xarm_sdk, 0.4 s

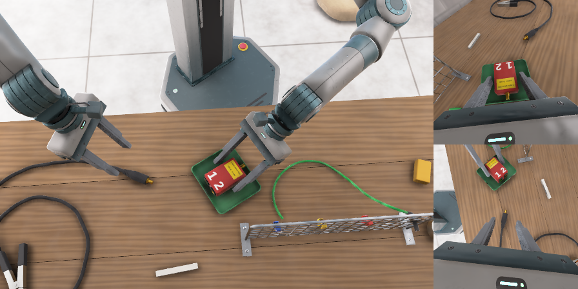R 367 -584 145, 29 20 -93, 56 -83 0, 59. L 522 -384 31, -6 -72 -69, -100 9 0, 78. Camera 742 -584 922, -31 23 -92, 61 79 -1
right.set_servo_cartesian([367.1, -584.1, 145.2, -180.0, -20.8, 34.3])
right.set_gripper_position(390)
left.set_servo_cartesian([522.3, -383.6, 30.9, -179.7, -46.4, -95.2])
left.set_gripper_position(516)

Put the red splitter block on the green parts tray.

right.set_servo_cartesian([367.1, -583.9, 145.4, -180.1, -20.8, 34.4])
left.set_servo_cartesian([525.5, -346.3, 89.0, -179.6, -46.4, -95.3])
